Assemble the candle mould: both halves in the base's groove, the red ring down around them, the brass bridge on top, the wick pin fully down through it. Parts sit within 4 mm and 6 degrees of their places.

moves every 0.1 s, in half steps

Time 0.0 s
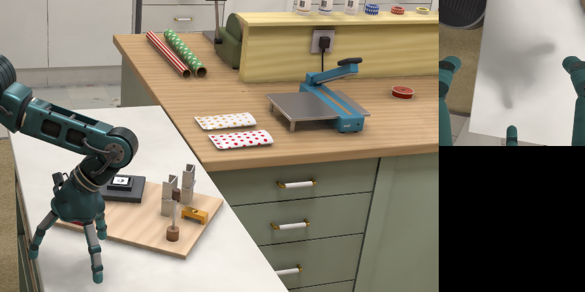C526 R450706541500600500600500509148t500416653i573542653m427542653e406624550

hold
R510492506499494497500t500506500i495497500m505497500
R526482515496482495500t500512500i490494500m510494500
R544468528495468492500t500511500i490494500m510494500
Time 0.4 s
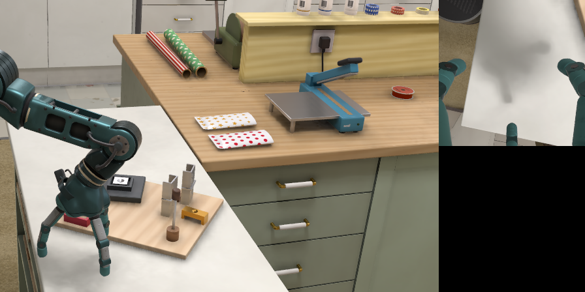C526 R453704543503600498598498519133t500425653i565537653m435537653e407623552

R560454540495456488500t500509500i491495500m509495500
R567446548494448487500t500506500i491495500m509495500
R566438553494444487500t500505500i491495500m509495500
R557434557493444491500t500505500i491495500m509495500
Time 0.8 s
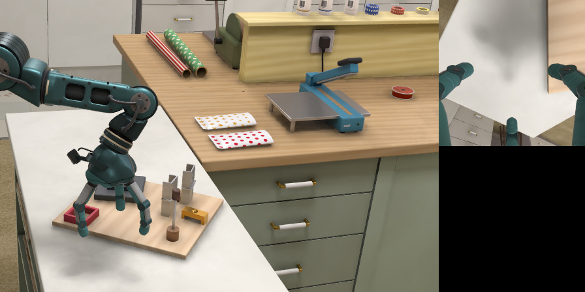C526 R468691554513599498583491556111t500434653i554531653m446531653e411618561

R548430561493442496500t500507500i491495500m509495500
R538430569492440498500t500508500i490494500m510494500
R525436575491440499500t500508500i490494500m510494500
R510448585488440500500t500508500i490494500m510494500
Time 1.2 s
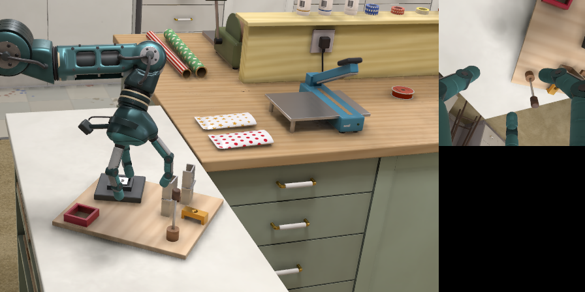C526 R475676570515599497550495587087t500443653i542524653m458525653e411615572

R497460591487438502500t500508500i490494500m510494500
R480472593487438502500t500508500i495497500m505497500
R468478595488440500500t500510500i495497500m505497500
R458484591489444498500t500512500i496498500m504498500
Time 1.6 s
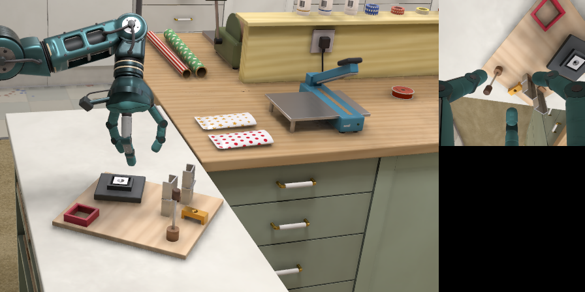C526 R471671588515599495511503599070t500453653i535520653m465520653e403623585

R453488584490450497500t500503499i495497499m505497499
R456492567492460498500t500510497i485491495m515491495
R467496548494470499500t500502500i499499500m501499500
R482498527497482498500t500509499i493496498m507496498
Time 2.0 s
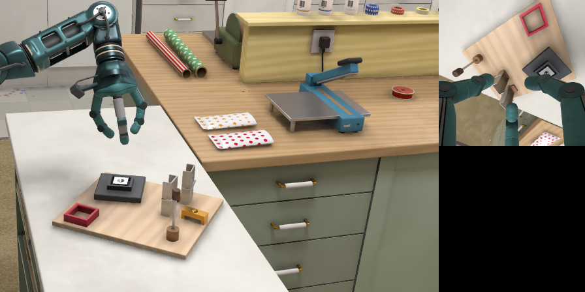C526 R462668604519598494478510597049t500463652i527515651m473515651e393631591

R494500510t500500501i507504502m493504502
hold
hold
hold
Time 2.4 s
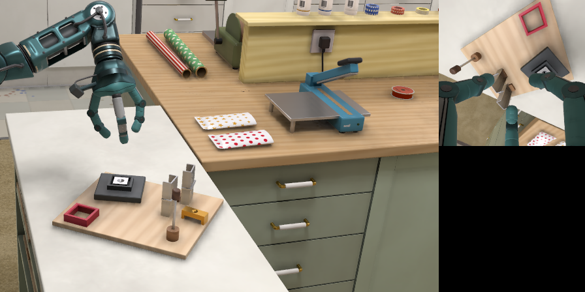C526 R462668604520598494477510597056t500463652i531518652m468518652e392632592

B505500500
B518500500
B534500500
B544500500
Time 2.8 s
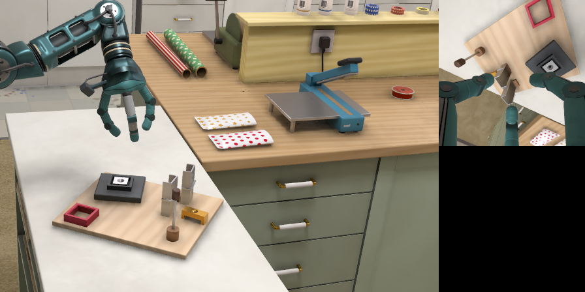C526 R470667605521598494477510597057t500463652i532518652m468518652e399632593

B546500500
B541500500
B528500500
hold
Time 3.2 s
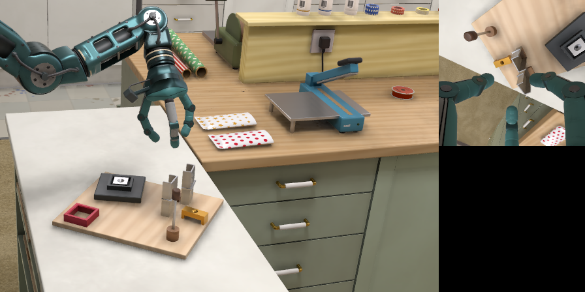C526 R489670607519598494477510597057t500463652i532518652m468518652e416632594

hold
hold
hold
hold
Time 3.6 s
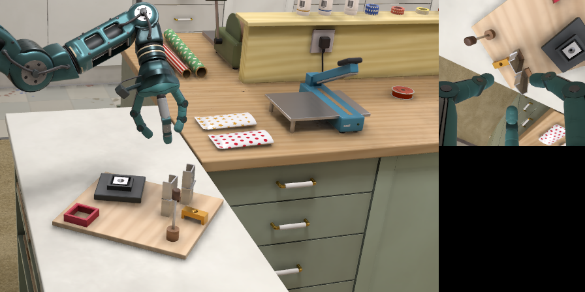C526 R485668606520598494477510597057t500463652i532518652m468518652e416632594

hold
hold
hold
hold
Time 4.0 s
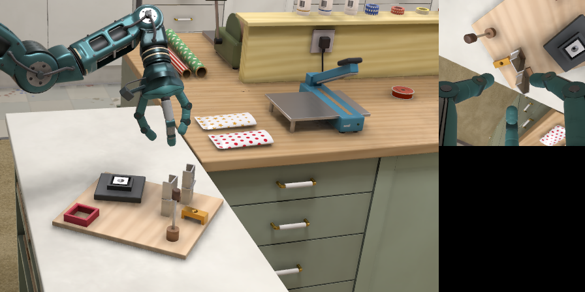C526 R486669606520598494477510597057t500463652i532518652m468518652e416632594

hold
R502518501
R505538503
R502556504500502500500
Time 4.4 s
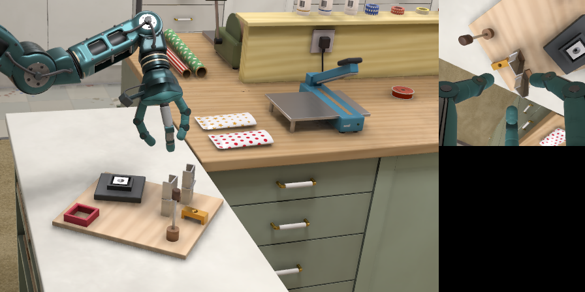C526 R487674607520598494477510597057t500463652i532518652m468518652e416633594

R500566504
R498568503500502500500
R499564502502502501500
R502550501
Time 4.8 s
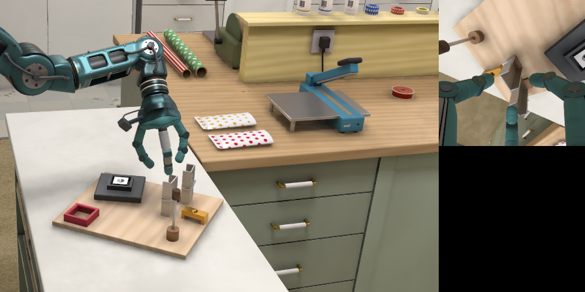C526 R486687608519598494478510597057t500463652i532518652m468518652e415633594

R502536501
R502518501
hold
hold
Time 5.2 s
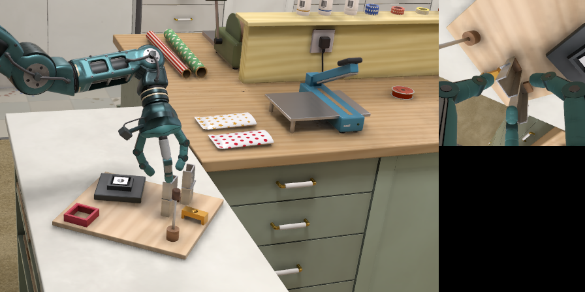C526 R487692608519598495479510597057t500463652i532518652m468518652e415633594

hold
R500512500
R500526500
R500530500
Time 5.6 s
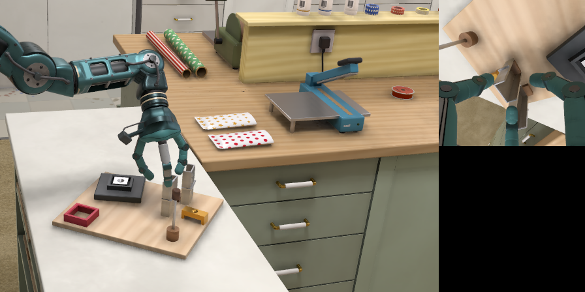C526 R487694608519598495479510597057t500463652i532518652m468518652e416633594

R502524501
R500514500500502500500
hold
hold
hold
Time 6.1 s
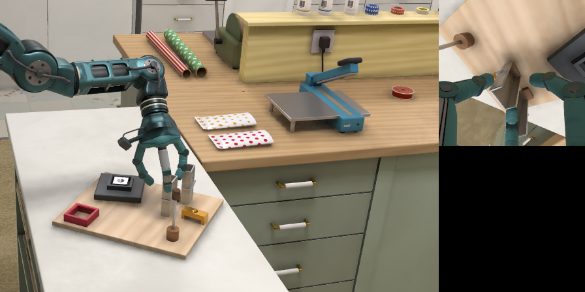C526 R487698608519598494479510597057t500463652i532518652m468518652e416632595

Rt500505500i495497500m505497500
Rt500511500i490494500m510494500
Rt500512500i490494500m510494500
R502500501t500500499i499499500m501499500
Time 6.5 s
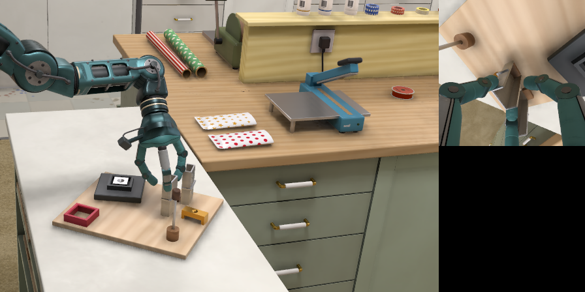C526 R487698608519598494479510597043t500470653i523513653m472516654e416632595

Rt500504497i496497497m508495496
Rt500510495i489494494m516491492
Rt500515495i485491492m519489491
R500496500t500515495m517490492
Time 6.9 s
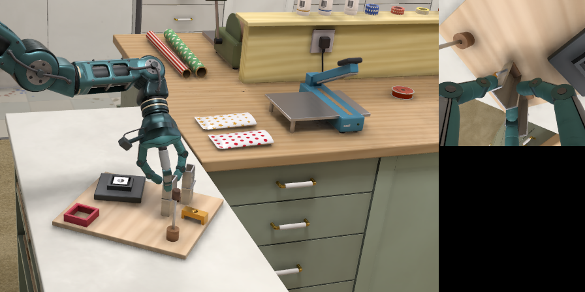C526 R487698608519598494479510597033t500469652i512507646m475515652e417631595

R498484499t500517494m518489492
R498474499i498499500
R500470500t500516495
R500472500
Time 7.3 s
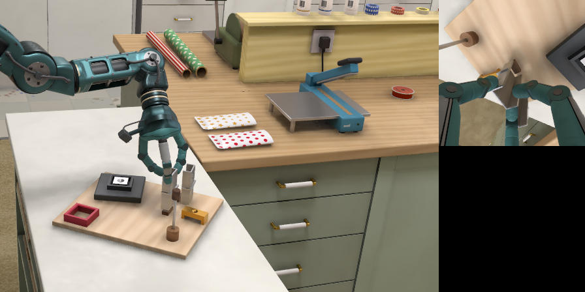C526 R487693608519598494479510597030t500470652i509505645m474515652e416632594

R500482500
hold
hold
hold
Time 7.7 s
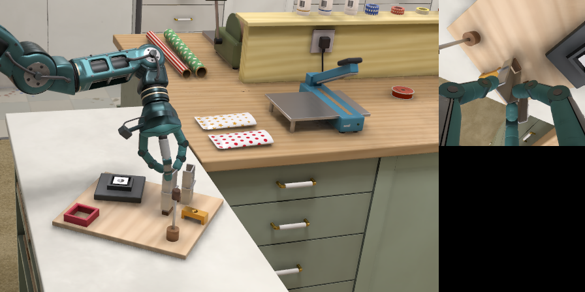C526 R487691608519598494479510597029t500470652i509505645m475515652e416633594

hold
R503494499503512499500
R505488499507524500500
R508484495510538499500
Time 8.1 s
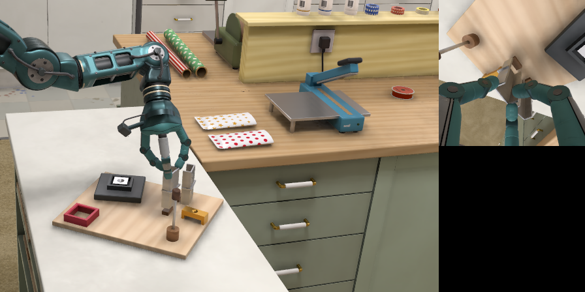C526 R487690608519598496492506599029t500471652i509505645m475515652e418630594

R508482495513548498500
R509482496515556497500
R509484496515558497500
R506490497515558495500
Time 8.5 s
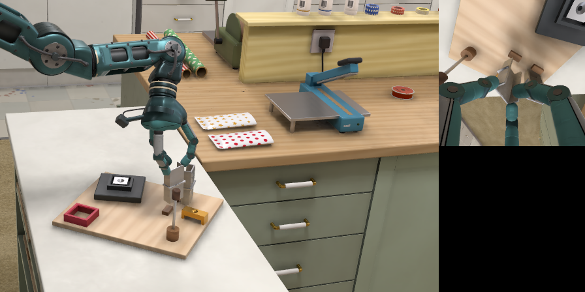C526 R489686607520598498533495594029t500471652i509505645m475515652e425622595

R505496499514558492500
R504500500512558491500
R504502505512558491500
R500506507511560490500
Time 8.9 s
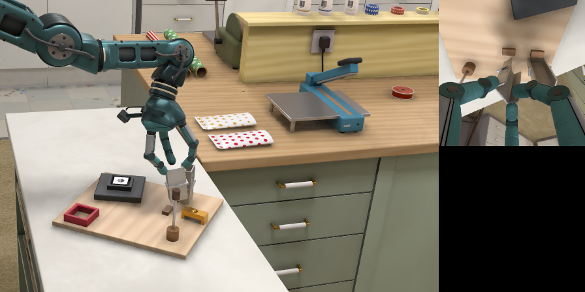C526 R490687607526597497570483570029t500471652i509505645m475515652e429617594

R497504510509560489500
R492504514508560491500
R490504517507560492500
R485500521506560494500
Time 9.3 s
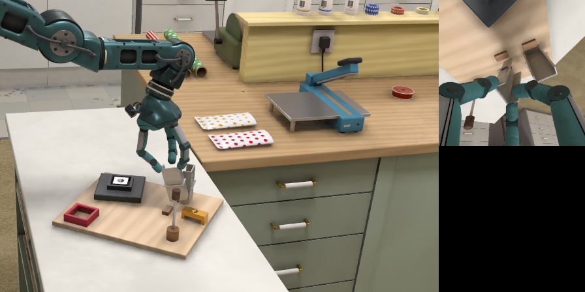C526 R489688611529595489592475530029t500470652i509505645m475515652e430615594

R479496525505560496500
R473492526503562499500
R468490527502562504500
R465486528505562508500
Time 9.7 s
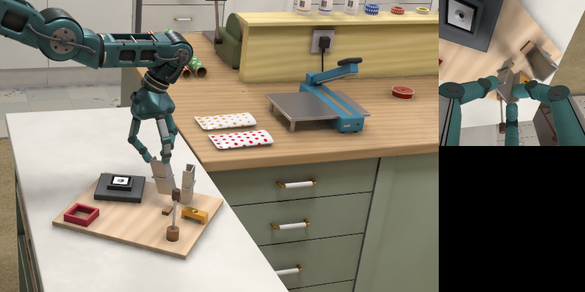C526 R482686616521596480596475485029t500471652i509505645m475515652e429614596

R464486530506562510500
R459486530505562515500
R456486527506562517500
R451492524510560518500
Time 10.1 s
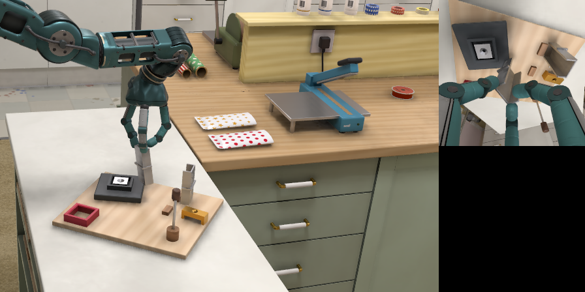C526 R472683623500598479580487442029t500471652i509505645m475515652e428616596

R447498520513558517500
R444502516516556516500
R449506512515548514500
R464516506510532511500
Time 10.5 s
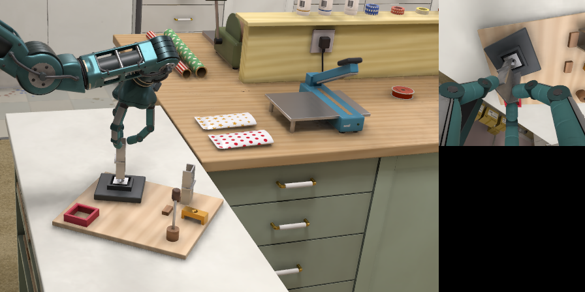C526 R461684627484598493553502415029t500471652i509505645m475515652e420630589

R481522505506518506500t500515494m517489493
R494516503m517489493
Rm517489492
R500500500500500500500m518488492
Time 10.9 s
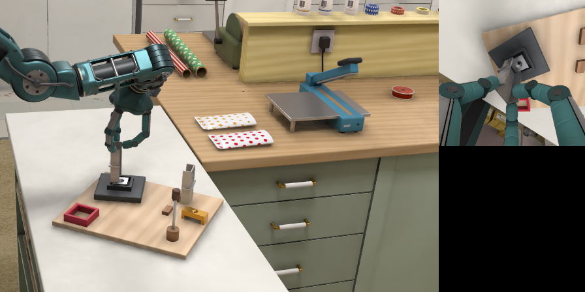C526 R459687627482598495549505413029t500471652i509505645m474515652e418634587

hold
hold
R501502498
R502506497497498501500
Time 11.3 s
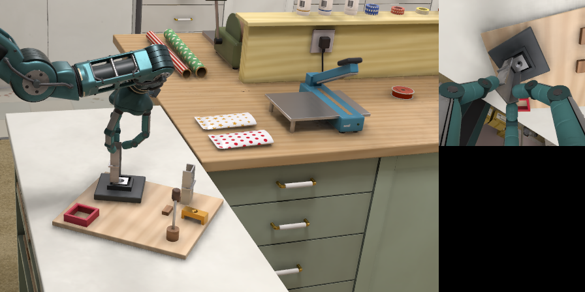C526 R459688627482598495549505413029t500471652i509505645m474515652e418634587

R504510498
R502512501
R500514500
R498514499
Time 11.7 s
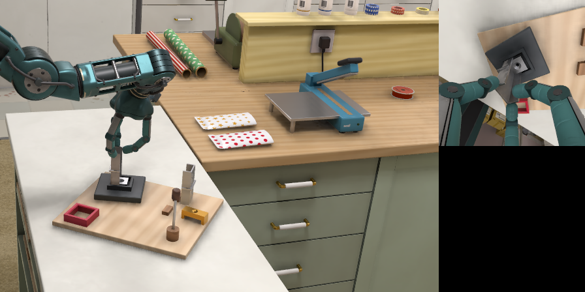C526 R459691627482598494550504413029t500471652i509505645m474515652e419633588

hold
R500502500
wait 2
Rt500511496m514491494
Rt500504499m505497499
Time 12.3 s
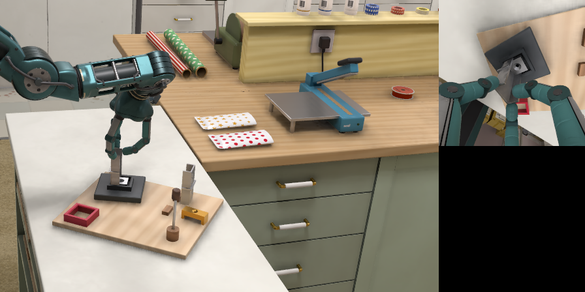C526 R459691627482598494549504413029t500471652i509505645m474515652e419633588

Rt500499500m499500500
R500500500t500499500i501501500
Rt500499500i502501501m499501500
Rt500498500i503502501m498501500
Rt500495500i509505502m495503500
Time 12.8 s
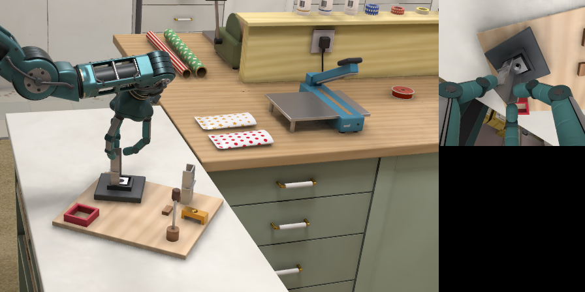C526 R459691627482598494549504413034t500468652i510506646m472516653e419633588

Rt500491500i517510505m493504500
Rt500495500i517510505m496503500
Rt500499500i514508504m499501500
hold
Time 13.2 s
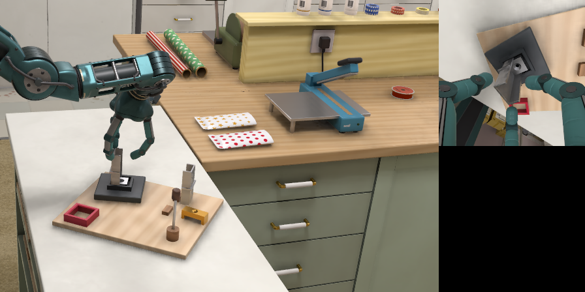C526 R459691627482598494550504413055t500461652i526515651m466519653e419633588

Ri505503501
hold
hold
R500480500
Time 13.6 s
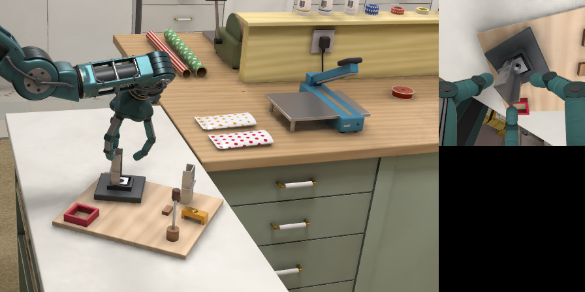C526 R459691627482598494550504413059t500462652i532519652m467519653e419633588

R505464499501502498500
R526468495502504489500
R551480493501506479500
R569490489502508473500
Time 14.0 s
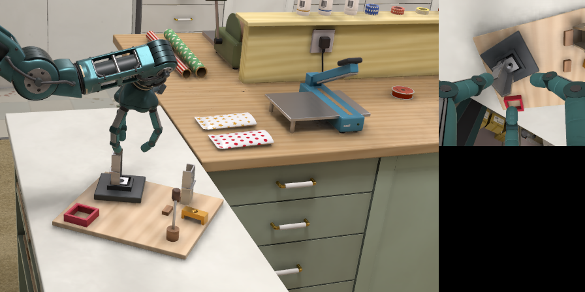C526 R465685626489599495547501412059t500462652i533519652m467519653e420632587

R579500488502508469500
R581504489500508468500
R581504489499508467500
R579504488499508467500
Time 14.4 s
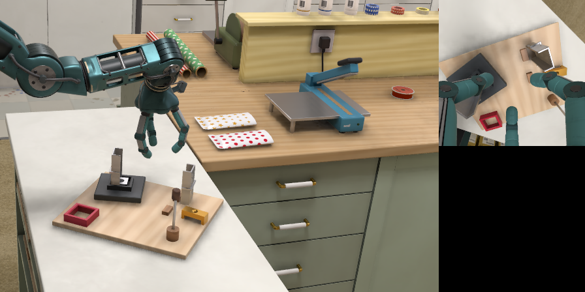C526 R481685624509599496542492409059t500462652i533519652m467519653e422630586

R578504490500510468500
R573504490499508469500
R563506491499506474500
R542514495499504481500
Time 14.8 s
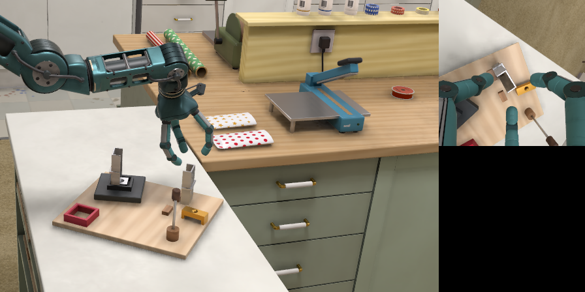C526 R498686622532595494533483407059t500462652i533519652m467519653e425627585

R523520497500502488500
R508516498
hold
hold
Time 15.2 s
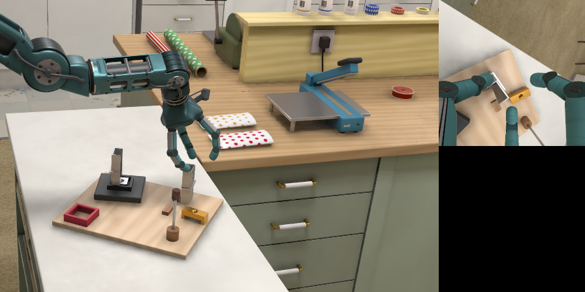C526 R503689621538592493530480407059t500462652i533519652m467519653e425627585

R499512502500502500500
R500526500
R500528500
R500524500
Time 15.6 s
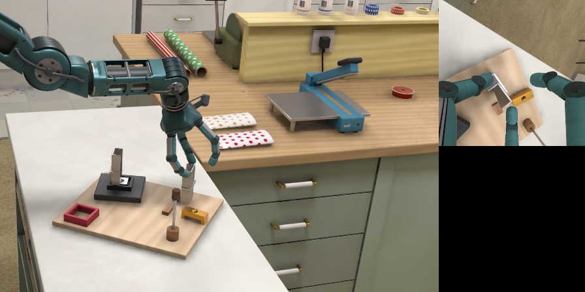C526 R503693621538592493529480406059t500462652i533519652m467519653e425626586

R500514500
hold
R500500500
hold
Rt500503500i498499501m503498500
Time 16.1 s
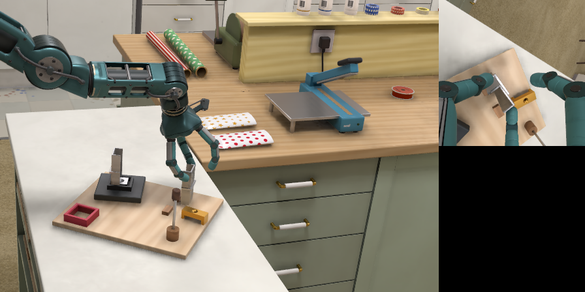C526 R503695621538592493530480406059t500462652i533519652m467519653e426626586

Rt500508500i494496501m508496500
Rt500512500i490494500m511494500
Rt500512500i489494500m511494500
Rt500502499i497498498m504498498
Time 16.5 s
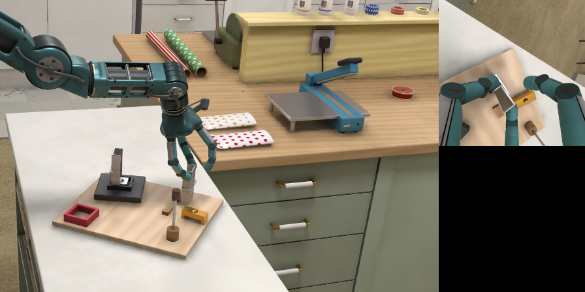C526 R503695621538592493530480406042t500470654i523513653m473516654e426626586

Rt500507496i493496496m512493494
Rt500513493i488493492m519489490
Rt500515494i487493494
R500496500t500517494i490494496m519489492
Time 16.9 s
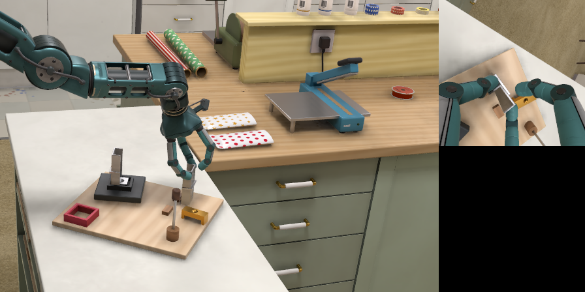C526 R503696621538592493530480406032t500470652i511506646m474515652e426626586

R500484500i495497499
R500474500i498499500
R498470499m520488491
R498472499
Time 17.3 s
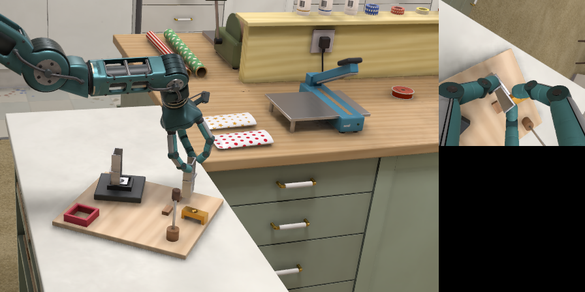C526 R503691621538592493530481406029t500470652i508505645m474515652e425627585

R500484500
hold
R500498500
hold
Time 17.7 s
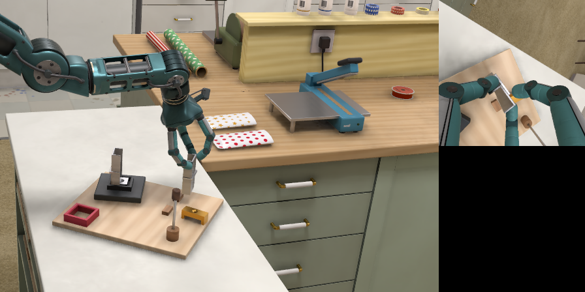C526 R503689621538592493530480406029t500470652i508505645m474515652e425627585

hold
R479494504500496500500
R455488509500492500500
R433484512500490500500
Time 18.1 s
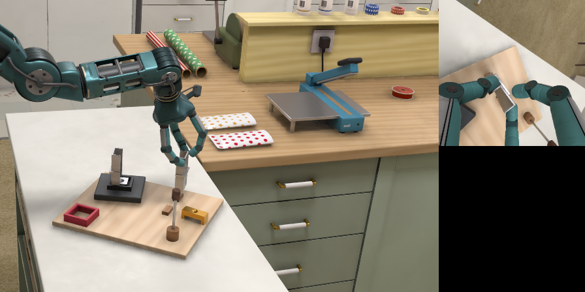C526 R497687622539592494533480408029t500470652i508505645m474515652e421632585

R415480515500486500500
R405482516500484500500
R402490517500484500500
R414502512500488500500
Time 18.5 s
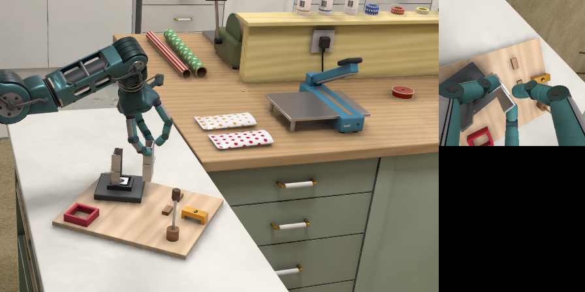C526 R476684626540592499544480412029t500470652i508505645m474515652e406645583

R432512509500490500500
R450516506
R466514503
R483508502
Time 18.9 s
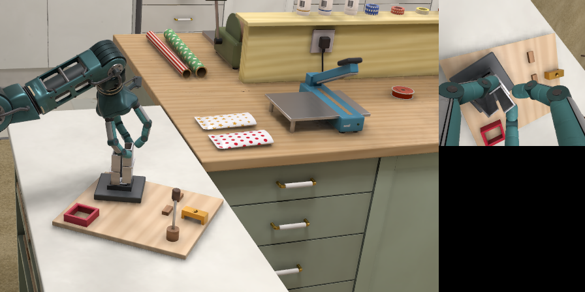C526 R466687627540592500546480414029t500470652i508505645m474515652e397651581

R496502500
R501498498502500501500
hold
R500500500
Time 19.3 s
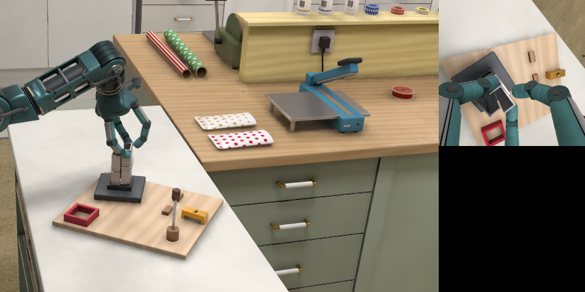C526 R466687627539592501546481413029t500470652i508505645m474515652e396651580

hold
R499504502
R497508501499502502500
R497510501
